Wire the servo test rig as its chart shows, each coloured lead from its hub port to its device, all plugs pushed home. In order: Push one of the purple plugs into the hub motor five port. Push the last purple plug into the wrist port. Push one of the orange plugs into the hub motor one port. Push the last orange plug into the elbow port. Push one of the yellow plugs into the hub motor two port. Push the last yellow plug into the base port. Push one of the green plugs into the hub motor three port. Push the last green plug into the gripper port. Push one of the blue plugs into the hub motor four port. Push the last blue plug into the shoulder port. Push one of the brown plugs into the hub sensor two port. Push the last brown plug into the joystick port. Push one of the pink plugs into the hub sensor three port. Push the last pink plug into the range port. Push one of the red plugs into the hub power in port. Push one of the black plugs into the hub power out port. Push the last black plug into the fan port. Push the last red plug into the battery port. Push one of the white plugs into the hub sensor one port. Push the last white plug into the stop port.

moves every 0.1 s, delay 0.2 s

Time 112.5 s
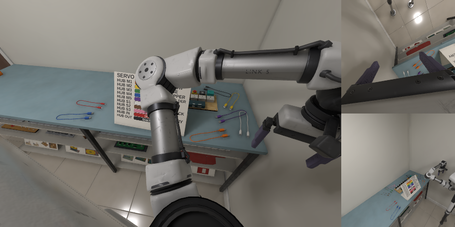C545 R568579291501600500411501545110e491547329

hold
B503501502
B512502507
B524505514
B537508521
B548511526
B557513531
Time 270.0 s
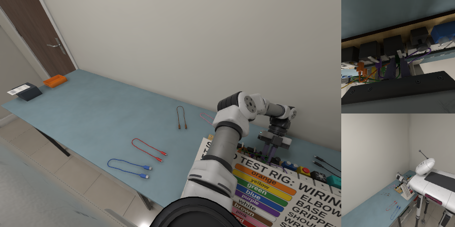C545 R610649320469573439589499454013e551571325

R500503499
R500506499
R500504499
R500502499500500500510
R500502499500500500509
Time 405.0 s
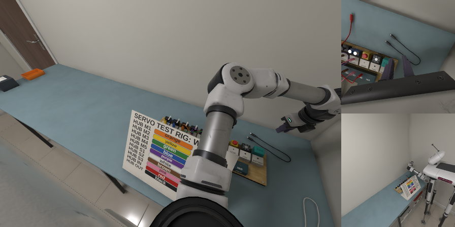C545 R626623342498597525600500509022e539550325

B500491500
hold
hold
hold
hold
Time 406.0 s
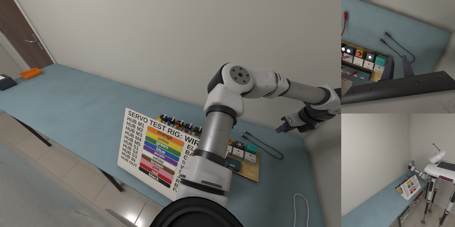C545 R626623342498597525600500509022e539550325

R494513506502492503500
R487528513505484505500
R479541520510476508500
R474548524514471509500
R471546525518470509500
R470539523520473508500
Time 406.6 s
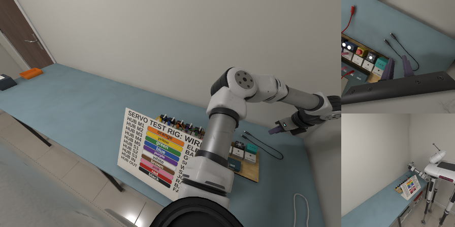C545 R622633347486594530596505528022e543554325

R475529519519479506500
R483518513514486504500
R491509506508493502500
hold
R500500500
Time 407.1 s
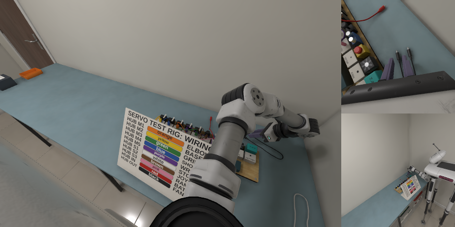C545 R609651357460580544575501566022e552564323

hold
hold
R499504501
R498508502
R496513503499499500500
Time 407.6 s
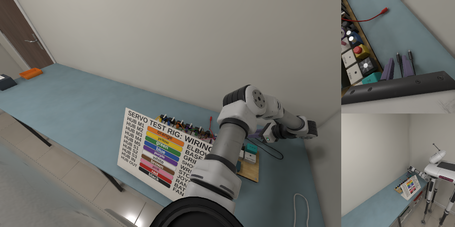C545 R608651358458579546574500567022e553564322

R496516503
R496516503
R498514502
R499510501
hold
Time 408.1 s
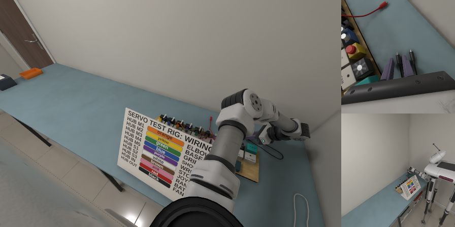C545 R606658359458579545573501568022e553568323

R500502500
hold
R500500500500500500477
hold
hold
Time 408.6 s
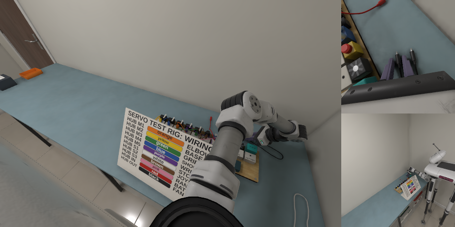C545 R606660360458579545573500568022e553570323

hold
hold
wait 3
R500497500499500498500
R500493500497501497500
R500485500493503494500
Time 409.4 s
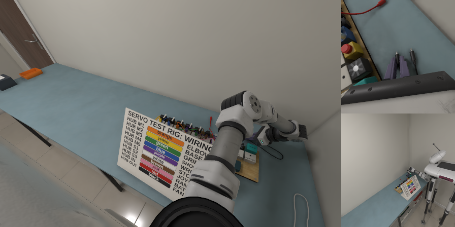C545 R606660360458579545573500568010e553570323

R500478499489504492500
R500469497484508489500
R500462494480512487500
R499455492477516486500
R497452489475519486500
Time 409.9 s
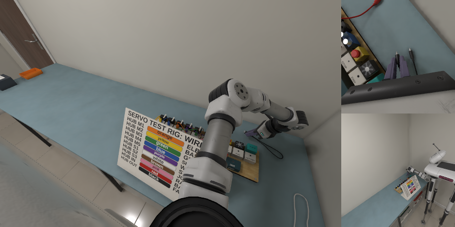C545 R606650359473591533579502561010e543563327

R493452485474523487500
R488456481473525489500
R482461477474528492500
R477466476476529495500
R475473476480527497500
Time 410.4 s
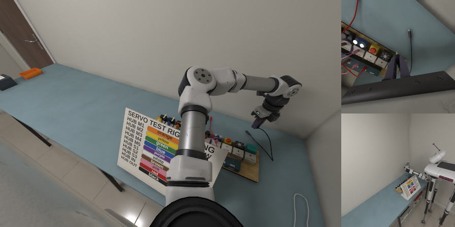C545 R603626352499600496596502527010e519555332

R477479480483523499500
R483486485488517500500
R489491490492511500500
R494496495496506500500
hold
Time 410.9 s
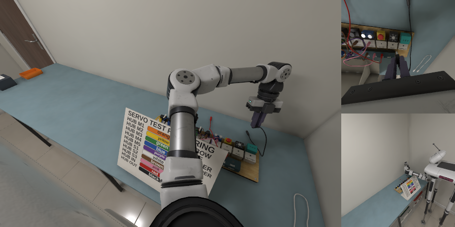C545 R593615342496595469599500488010e509558334

hold
hold
hold
R499503498499501500500
R498510492496503500500e501500500
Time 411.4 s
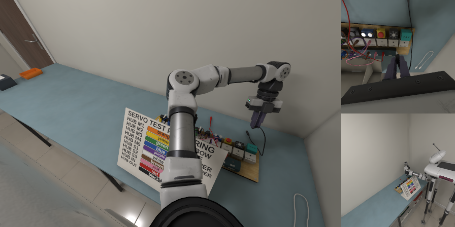C545 R592614342495594467599500484010e509558334

R496519485493506501500e502497499
R493527479490509502500e507496499
R489533474487511503500e511496499
R484536472484511505500e514495498
R481535474483510506500e518493497
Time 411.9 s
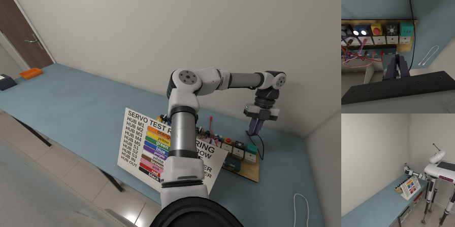C545 R590622335490590458597499475010e510558334

R479531476483508506500e521494497
R479526480484505506500e521494496
R480521485486503505500e520495496
R482516490488501505500e518498497
R486512493490500504500e515498497
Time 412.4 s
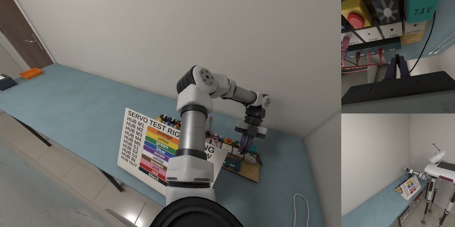C545 R580638323474573437592500462010e519555332

R490508495493500503500e512500498
R495504498496500501500e507500499
hold
R500500500
hold
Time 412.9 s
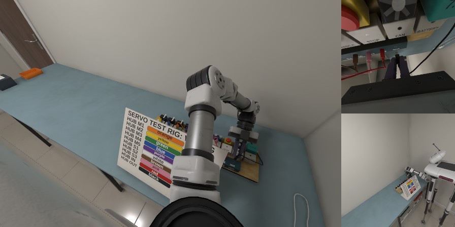C545 R575643320471562428592499462010e525554331

hold
R499504499499500500500
R498507499498501500500e496512504
R498509499e494515505
R500506500e494512504
R500505500e495509503
